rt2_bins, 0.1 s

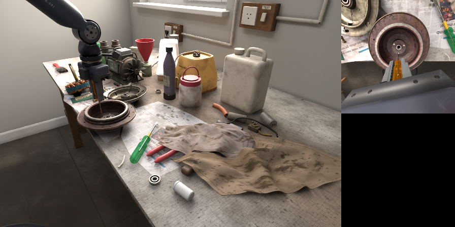R 551 33 125, 0 0 -100, 29 -96 0, 19. Base. Camera 348 -702 461, 50 71 -49, 82 -58 0

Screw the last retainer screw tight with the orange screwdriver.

0 128 128 128 126 128 165 255 128 128 128
